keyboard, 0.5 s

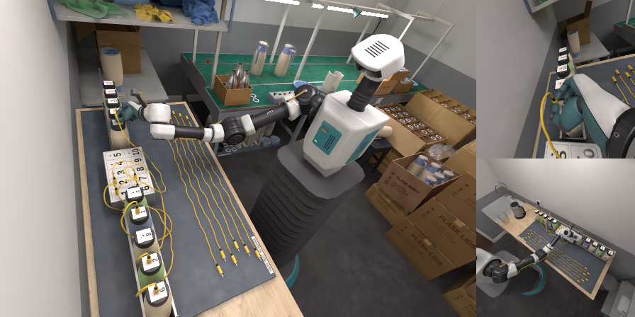R -363 650 803, -79 56 -22, -24 4 97, 1, tips 16 36 106, 18 58 107, 7 46 62, -10 43 56, -22 42 50. Base. Camera 870, 15 68 71, 98 -21 0

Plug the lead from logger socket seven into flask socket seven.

> a1 f2 s1 i2 l1 x1 thumb 2 8 -5 index 2 -6 -5 middle 0 -1 1 little 1 0 1
